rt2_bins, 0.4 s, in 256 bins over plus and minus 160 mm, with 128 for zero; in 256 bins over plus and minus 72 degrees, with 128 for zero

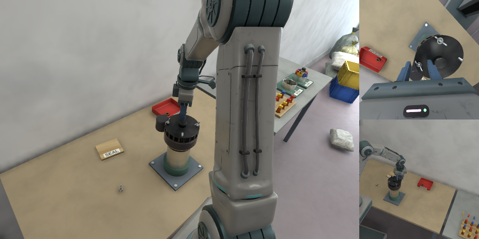R 421 -288 1039, 0 1 -100, -61 79 0, 42. Base. Camera 65 210 1529, 45 -61 -65, -75 -66 10

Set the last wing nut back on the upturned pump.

0 128 128 136 128 128 129 159 128 128 128
